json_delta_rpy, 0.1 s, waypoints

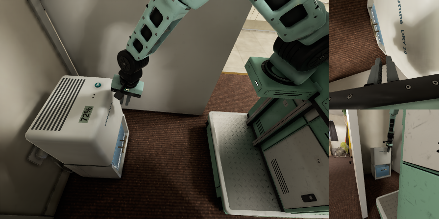R 798 -82 462, 27 0 -96, 96 0 27, 11. Camera 647 321 968, -3 -59 -80, -100 -3 6

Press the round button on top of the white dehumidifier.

{"arm": {"position": {"x": 10.6, "y": -19.8, "z": 80.0}, "rotation": {"roll": 0.4, "pitch": -1.4, "yaw": -0.1}, "grip": 0.00}}
